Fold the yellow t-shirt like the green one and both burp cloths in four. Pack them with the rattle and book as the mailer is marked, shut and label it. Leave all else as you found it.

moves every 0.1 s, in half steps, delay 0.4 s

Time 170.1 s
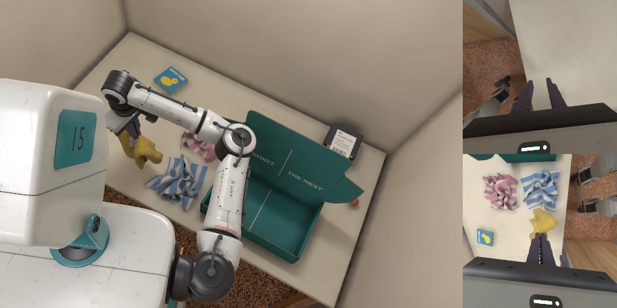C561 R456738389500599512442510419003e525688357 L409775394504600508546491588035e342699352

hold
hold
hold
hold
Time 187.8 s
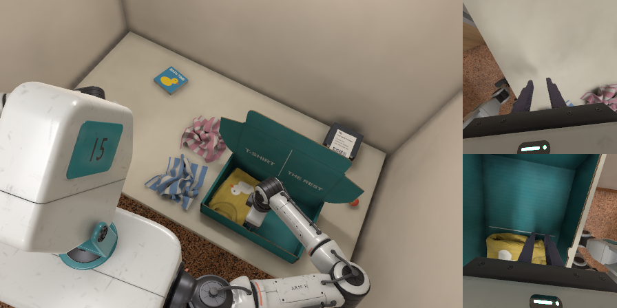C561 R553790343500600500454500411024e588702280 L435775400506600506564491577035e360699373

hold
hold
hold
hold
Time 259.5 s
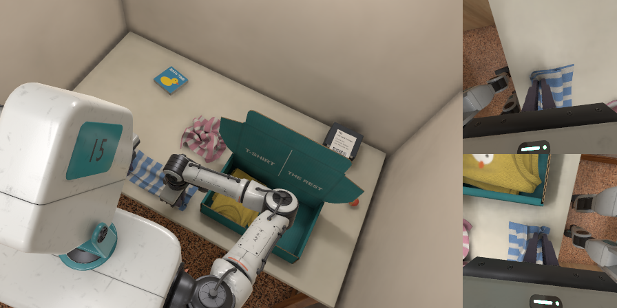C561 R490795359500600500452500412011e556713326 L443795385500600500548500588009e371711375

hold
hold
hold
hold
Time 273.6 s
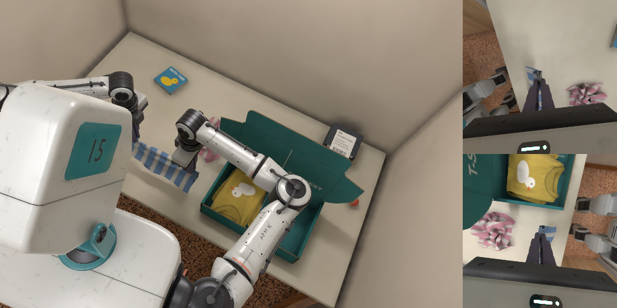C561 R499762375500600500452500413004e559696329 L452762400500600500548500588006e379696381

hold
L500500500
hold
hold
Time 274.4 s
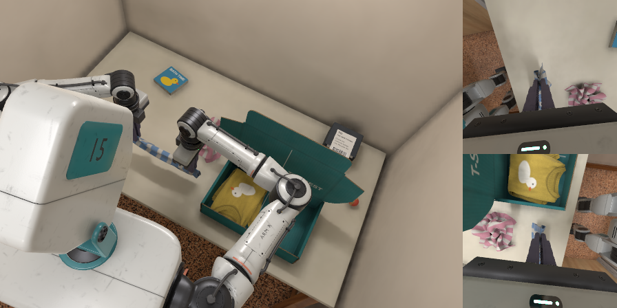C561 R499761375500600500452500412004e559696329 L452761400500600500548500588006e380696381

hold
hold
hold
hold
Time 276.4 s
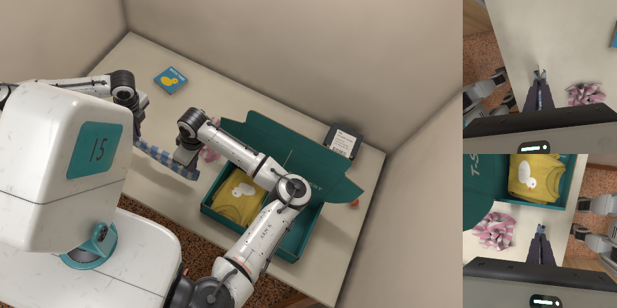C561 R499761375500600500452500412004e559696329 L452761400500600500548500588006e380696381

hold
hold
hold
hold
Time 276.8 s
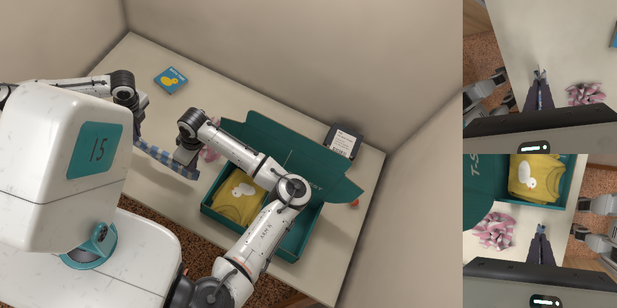C561 R499761375500600500452500412004e559696329 L452761400500600500548500588006e380696381

R504506505 L504506508
R508514513 L507514515
R510522520 L510522517
R510528520 L510526520
R506532512 L508530513
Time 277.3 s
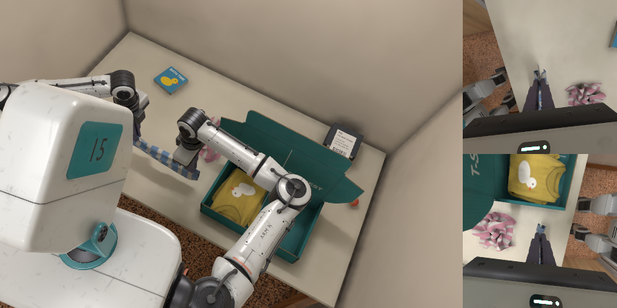C561 R499761375500600500452500412004e559696329 L452762401500600500548500588006e380696381

R502532504 L502532504
R501530498 L498532499
R498530493 L496530495
R492524487e501506498 L492524487e488504496
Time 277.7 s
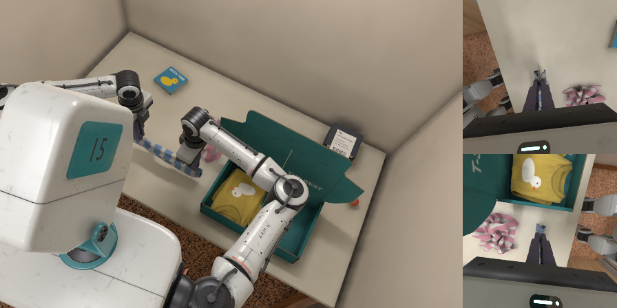C561 R501768379500600500452500412004e558699329 L454768405500600500548500588006e383699381

R488518476 L487518478
R484516471 L484514471
R482518467 L482518467
R484520468 L483522470
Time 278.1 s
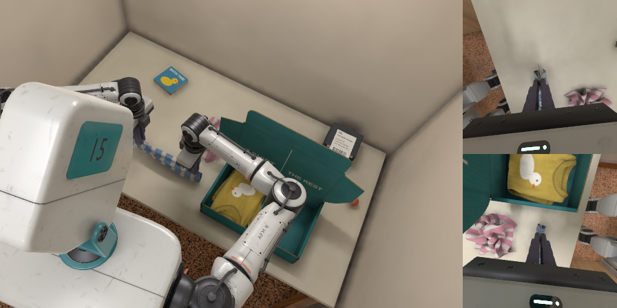C561 R500774377500600500452500412004e558702329 L453774403500600500548500588006e382701381

R484524471 L484526471
R486528472 L485526474
R486530475 L487528473
R488532476 L488532476
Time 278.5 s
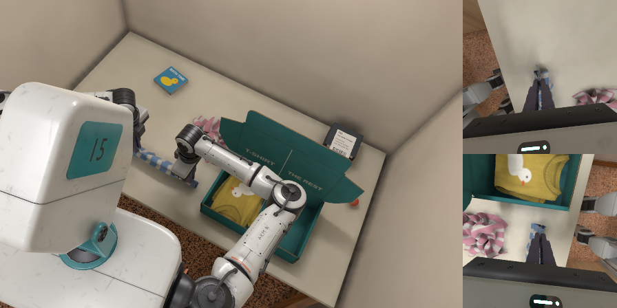C561 R497777371500600501452501412004e558704328 L450778397500600500548500588006e378702380

R488532479 L488532479
R491530486499498502500 L491530486
R496526492 L495526494
R502522501 L502522501
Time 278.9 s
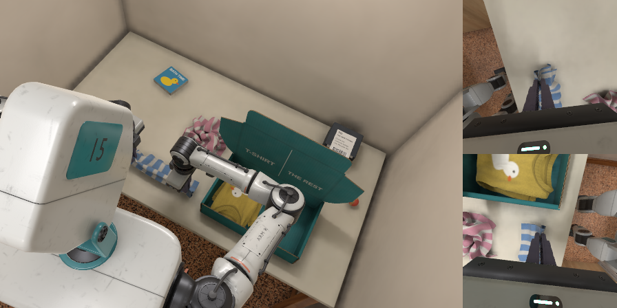C561 R494785365500600500452501413004e558709327 L447785391500600500548500588006e374706377

R506518509 L506518509
R506516512 L504518511
R504516511 L506516509
R504516508 L505512506
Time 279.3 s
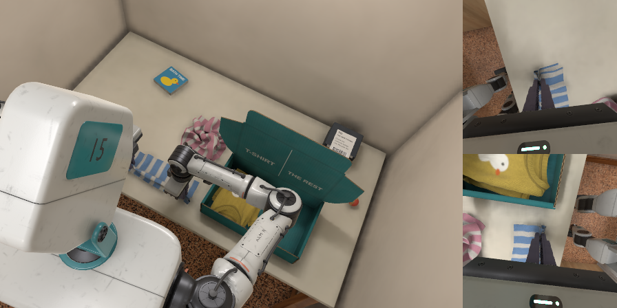C561 R493790363500600500452500412004e557711326 L446790389500600500548500588006e373708376

R505516504 L504508505
R504514501
hold
hold
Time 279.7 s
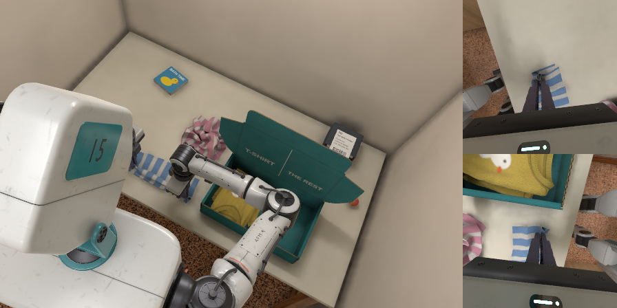C561 R493793365499600500452500412004e557712326 L447794391500600500548500588007e375710377

hold
R502510497498502499510 L499506502500500500507
R501510496500502497520 L497506500500500500518
R499510492 L495506496
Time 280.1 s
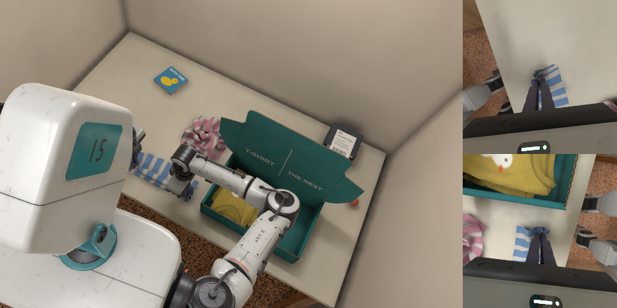C561 R494793366499600500453500412005e557713326 L447794391500600500548500588007e375710377

R497510488498500499528 L493506492500500500529
R494502488 L491506488
R493502485500500500510e502494501 L492504487500500500520
R493502485e502494501 L492502484
R492502484500500500504 L490502483500500500504
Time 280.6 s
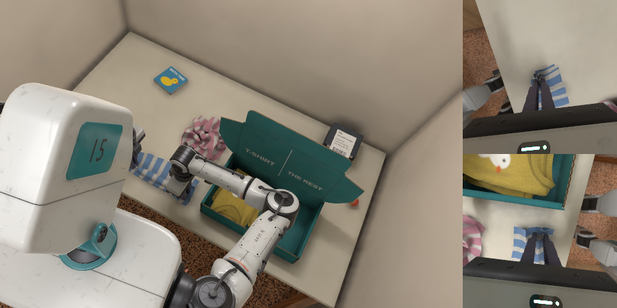C561 R493794365500600500452500412034e556714326 L447794390500600500548500588015e375711376

R490502483 L489502482e490494497
R490502480 L489502482
R490502480 L490502480
R490500483 L491500481
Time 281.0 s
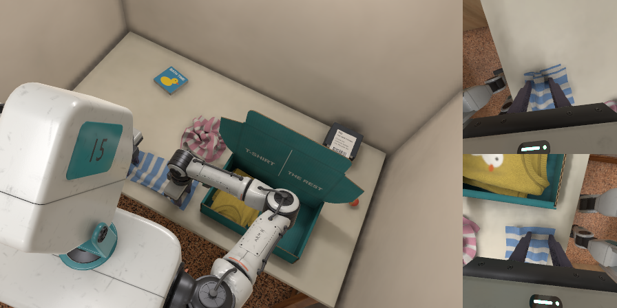C561 R492795362500600500452500412049e557713326 L445795387500600500548500588050e372711375

R494490488 L493490490
R496478495 L496480495
R500482500 L500482500
hold
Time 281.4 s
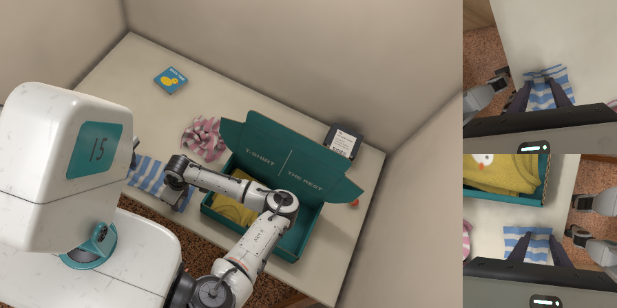C561 R490795358500600501452501412049e557714326 L443795383500600500548500588050e370710375

hold
R499500502
hold
hold
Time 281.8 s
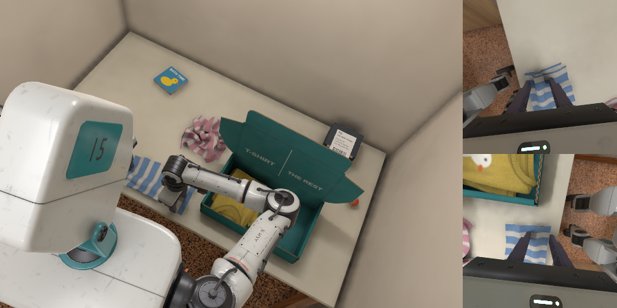C561 R489792356500600500452500412049e557712326 L442792382500600500548500588050e369709375

R502490507500494500500 L503490500500496500500
R504478515500490500500 L504478501500490500500
R507464525500484500500 L507464500500484500500
R506456529500478500500 L509456502500480500500
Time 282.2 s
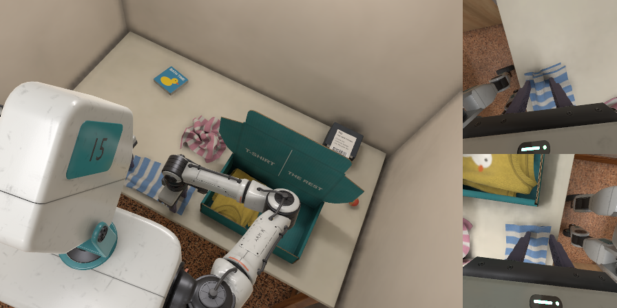C561 R489792356500600500452500412049e557712326 L442792382500600500548500588050e369709375

R507452530500478500500 L509452502500478500500
R507454530500480500500 L509452502500478500500
R507462525500482500500 L507462500500482500500
R506472519500488500500 L506474502500488500500
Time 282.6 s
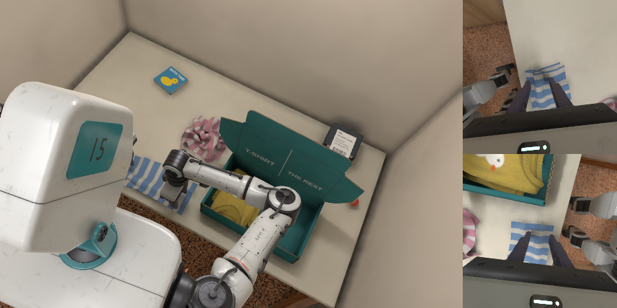C561 R490787360500600500459500409049e557710327 L443787382500600500541500591050e369707375

R503486510500494500500 L502488501
L502496501500498500500
hold
L500500500
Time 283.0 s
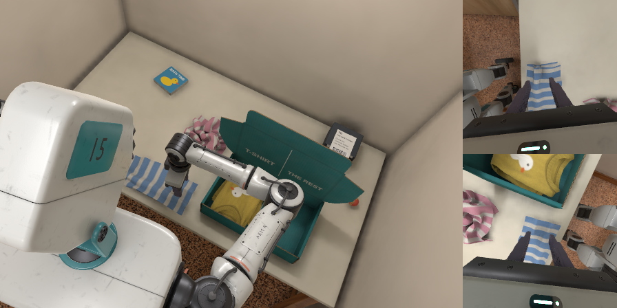C561 R492776366500600500475500403049e557703329 L445776383500600500525500597050e370704377

R499502502500498500500
R498502509500492500500 L500500493500492500500
R495500516499486502500 L503500485500484500500
R493500527499476502500 L508502476500476497500
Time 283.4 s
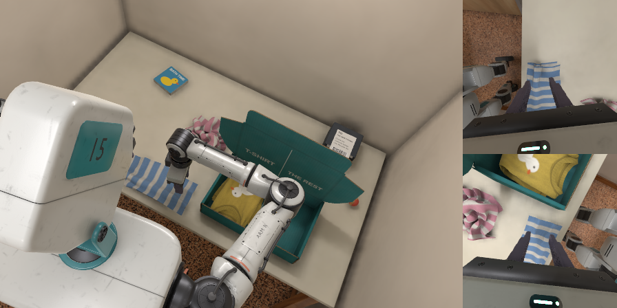C561 R492775367500600500476500403049e557703329 L445775383500600500524500597050e370703377

R490502534500468503500 L511502468500468497500e502502501
R488502536500466503500 L511504468500466497500
R490502534500466503500 L514504471500466497500
R487504531500466503500 L515504473500466497500
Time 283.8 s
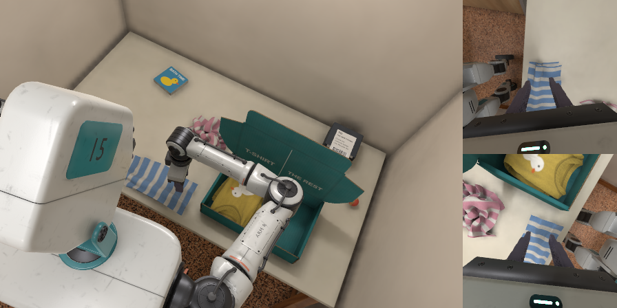C561 R491775370499600500485499401049e555702331 L446775380500600500516500599050e370704376

R485506527500466503500 L512504477500466497500
R485506524500466503500 L515504479500466497500
R486506519500466503500e479496512 L517506483500466497500
R482506514500466503500e480496510 L518508486500466497500
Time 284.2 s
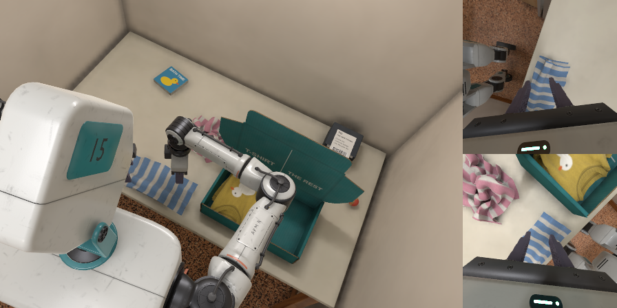C561 R489776378497600499511499401049e550703334 L449776374503600501489500599050e372706377

R482506511500466503500e481500509 L518508489501466498500
R480510510500466503500 L519508491501466498500
R481512509499466502500 L519510491501466498500
R481514509500466500500 L518514493501466498500
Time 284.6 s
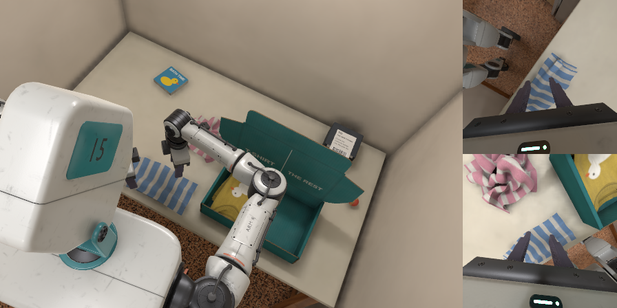C561 R485777383496600497537499407049e545702336 L452777369504600502463500593050e375709377

R481514509500466500500 L518516493501466498500
R482516507499466502500 L518516496501464498500
R482518507499466502500 L520518497501466498500
R481520506500466503500 L518520499501466498500
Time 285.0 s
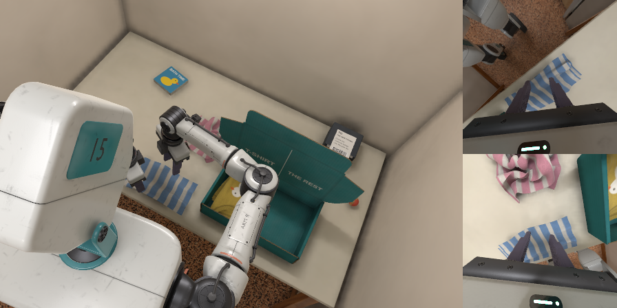C561 R481779385495600495560499420049e539704339 L456779367505600504440500580050e380712377

R482520504500466503500 L520518500501466498500
R486516502500472500500 L517516500501474498500e518510499
R490510503500482500500 L512512501501482498500
R494506501500490500500 L506506502501490498500
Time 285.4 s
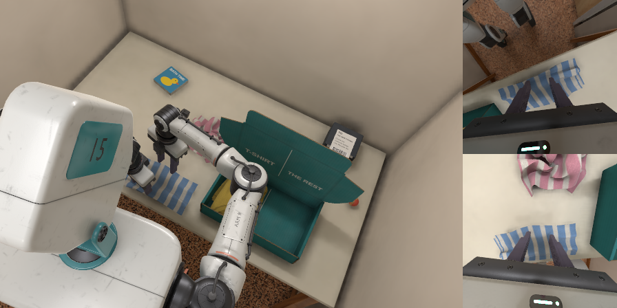C561 R477783386496600493579499439049e533706340 L460783366504600506421500561050e384717377

hold
L500500500500500500500
hold
R500502500 L500502500
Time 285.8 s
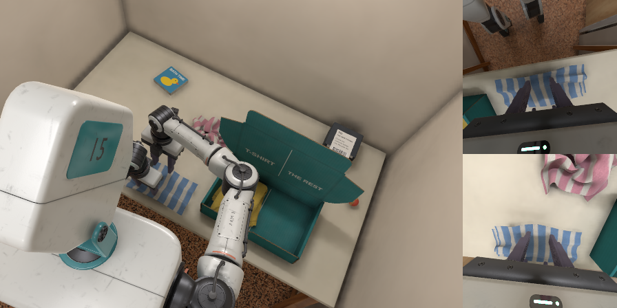C561 R474786387496600492589500454049e530707341 L463786366504600508411500546050e387719376

R499516502503500500500 L499516502497500500500
R499532502 L500532503496500502500
R498536499503500500500 L500536503
R499530502 L500530503499500502500
R500520500 L500520500
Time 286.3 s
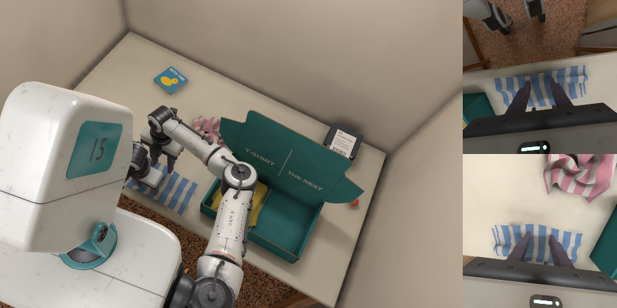C561 R474787387496600493589500455049e530708340 L464787367504600508411500545050e387720376

R498512499 L500514500
R500506500
hold
R500504500500500500491 L498506499498500499490
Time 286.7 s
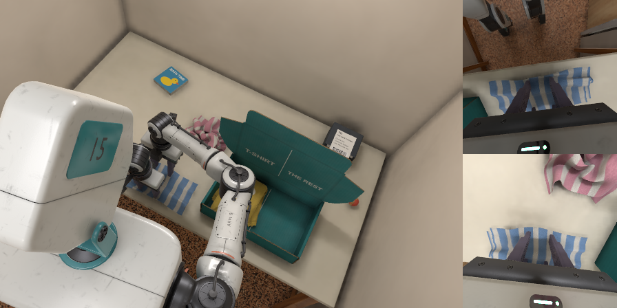C561 R474794387497600494590500455049e528711340 L464794367502600506411500545050e388722375

hold
hold
L498506499500500500500
hold
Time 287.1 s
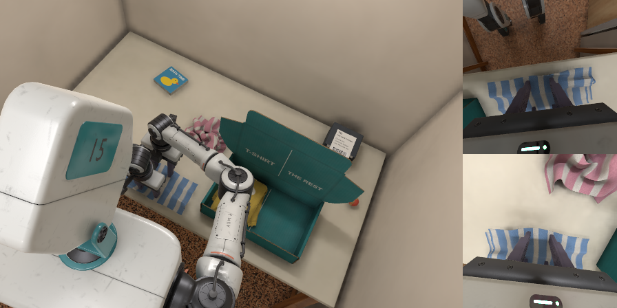C561 R474795387497600494590500455049e528711340 L464795367502600506411500545050e388722375

hold
hold
hold
hold
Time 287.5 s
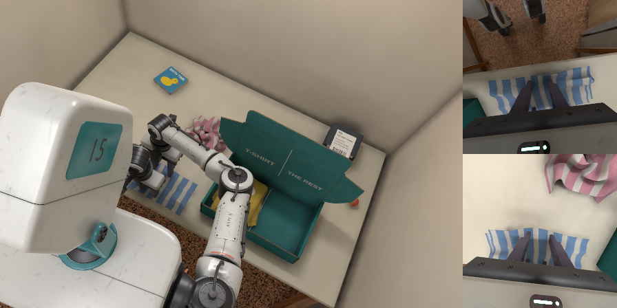C561 R474795387497600495590500455049e528711340 L464795367503600506411500545040e388722375

hold
R500504500500500500491 L498506499500500500492
hold
hold
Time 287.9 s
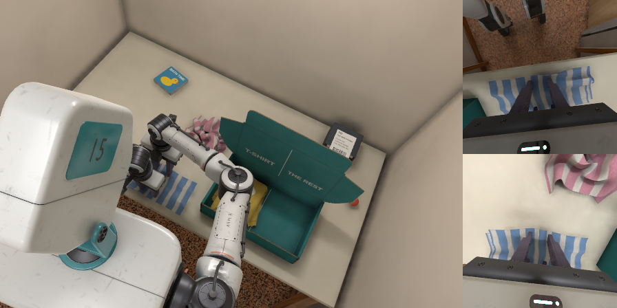C561 R474795387497600495590500455040e528711340 L464795367503600506411500545040e388722375

hold
R500504500500500500491 L497506500499500502490
hold
hold
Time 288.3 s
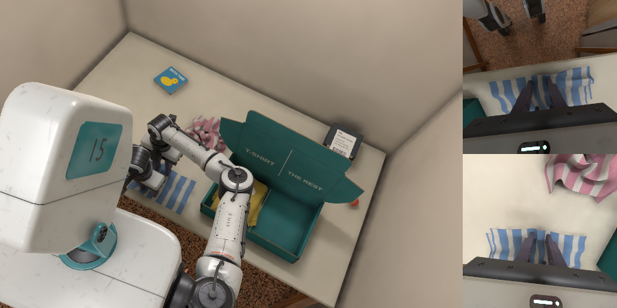C561 R473795387497600495590500455032e528711340 L464795367503600506411500545032e388722375

hold
R500504500500500500490 L499506502500500500492
hold
L497506500500500500497
R502504501499500502495 L497506500500498500493
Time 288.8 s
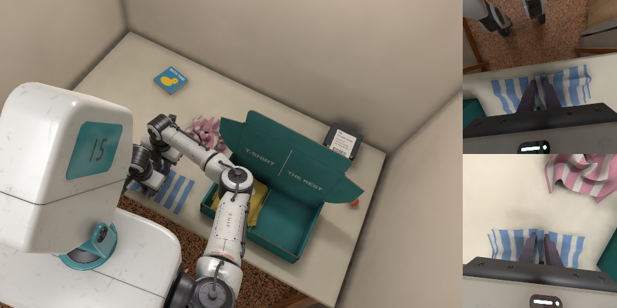C561 R473795387497600495590500455023e528711340 L464795367503600505411500545022e388722375

hold
hold
hold
R502504501500502500494
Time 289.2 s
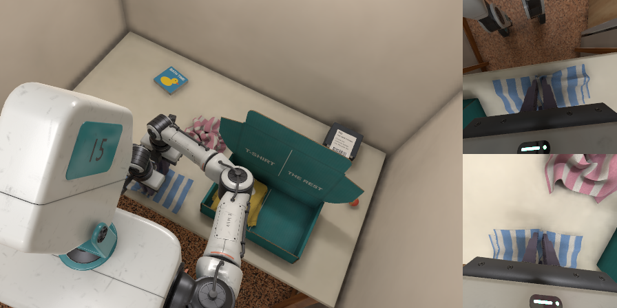C561 R473795387497600495590500456011e528711340 L464795367503600506411500545007e388722375

R502504501500502500494
R502504501500500500495
R502504501500500500495
R502504501500500500495
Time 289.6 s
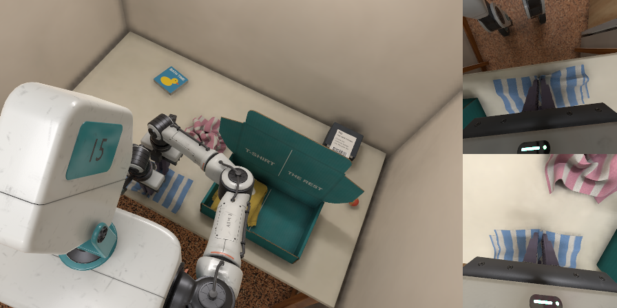C561 R473795387497600495589501455009e528711340 L464795367503600506411500545007e388722375

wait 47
L500504500
hold
hold
hold
R503492500e505488504 L497494500
R503480500 L497482500
R502464501 L500464500500500500495
R502452501 L503452500
R502444501498502499500 L502444501500502500500
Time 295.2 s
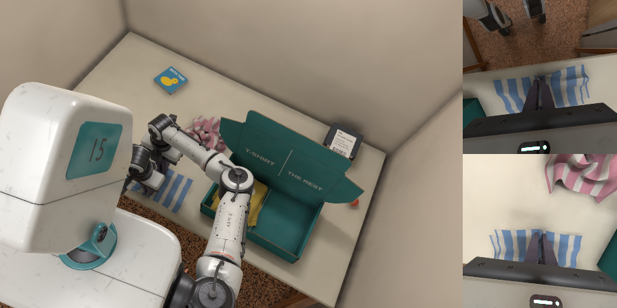C561 R474794387497600495589501455009e529710340 L464794367503600505411500545006e388722375

R504440501498504499500 L503438500500506500500e507466515
R508430499500508500500 L503430500500508500500
R511424498500512500500 L503426500499510502500
R515428496498512499500 L506428499499512502500
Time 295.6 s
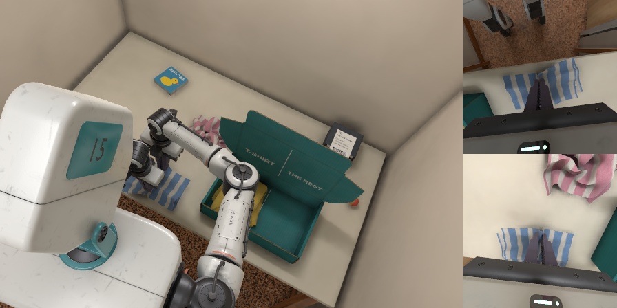C561 R474786387497600495589501455009e531707340 L464786367503600506411500545003e388720376

R518436496498514499500e522460497 L507434500500514500500
R521444495500522500500 L509444502500522500500
R523450492500530500500 L512452501499530502500
R527454490500534500500 L514454501499534502500
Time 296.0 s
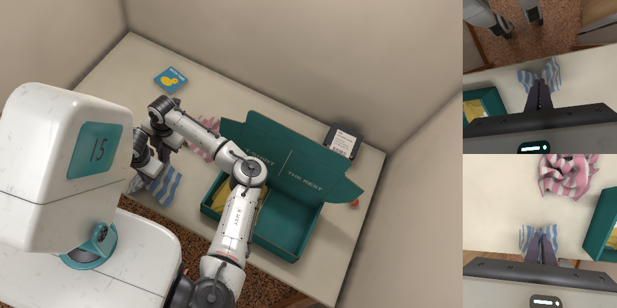C561 R476770387496600495586501449009e534700341 L465770367503600505414500551003e389712379

R529458487498534499500 L516456502500534500500
R533458485498532499500 L520460503500534500500e514460508
R537462483500532500500 L523462502500534500500e517450507
R541466481499534502500 L525466503500534500500e518458506
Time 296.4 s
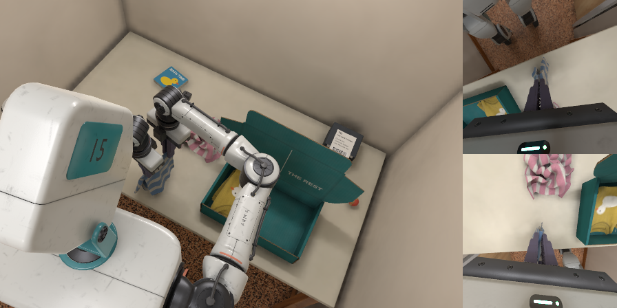C561 R481758385496600496575501434009e540692340 L467758367504600504425500566003e392706381

R544470478497534500500 L528470503500534500500
R547476477498534499500 L529474504500534500500
R547480477500532500500 L529480504501532498500
R541486478500526500500 L525488503501526498500
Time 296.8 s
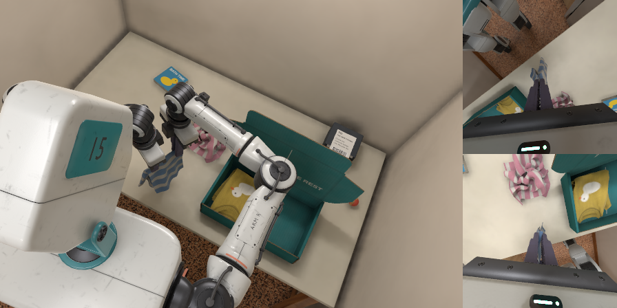C561 R489748382495600497555501417009e548688336 L471748368505600503445500584003e396697383

R532492484498518499500 L519492501500520500500
R516498492 L509496502500510500500
hold
R500502500500500500500
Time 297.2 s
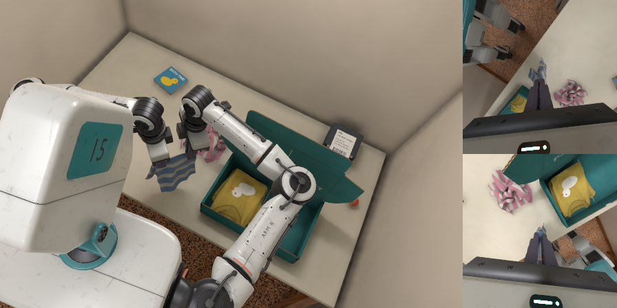C561 R500743376494600499530501405008e560686328 L478743369506600502469500595003e403692383

hold
R502500501
hold
hold
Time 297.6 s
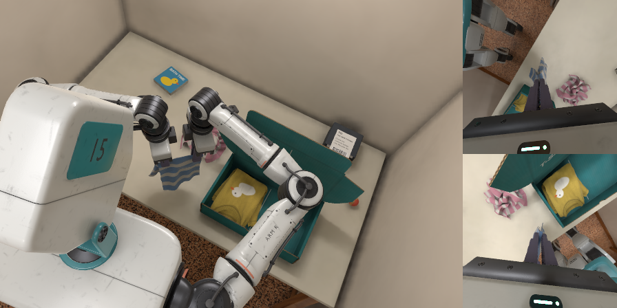C561 R502743375494600498527500404008e562686327 L480743369506600502474500596003e404692383

hold
hold
hold
hold
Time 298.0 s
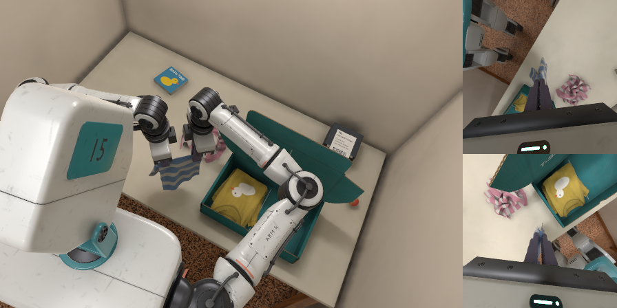C561 R502743375494600498527500404008e562686327 L480743369506600502474500596003e404692383

hold
L500500500
hold
hold
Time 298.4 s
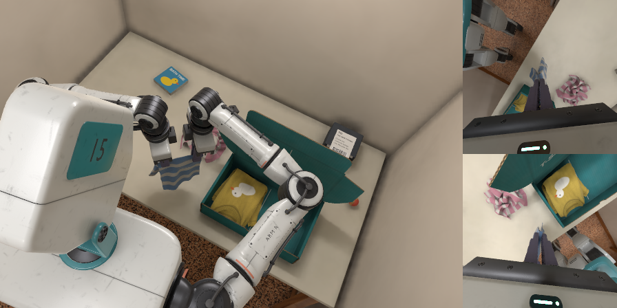C561 R502743375494600498527500404008e562686327 L480743369506600502473500596003e404692383

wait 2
R484500511500494500500 L486500505500494500500
R466502522500484500500 L471502509500484500500
R447504535500474500500e448494536 L458504514500474500500
R436506543501468498500e435494541 L449506515500468500500
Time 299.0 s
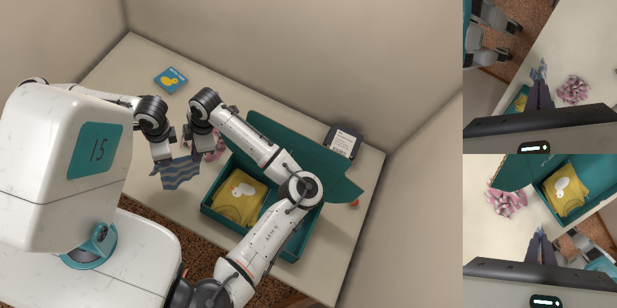C561 R502743375494600498527500404008e562686327 L480743369506600502473500596003e404692383

R435508541501466498500e429496539 L451508513499466502500
R438512537502464501500 L455512514499466502500
R445514534502464501500 L461514513499464502500
R450516530502466501500 L466516510500464500500
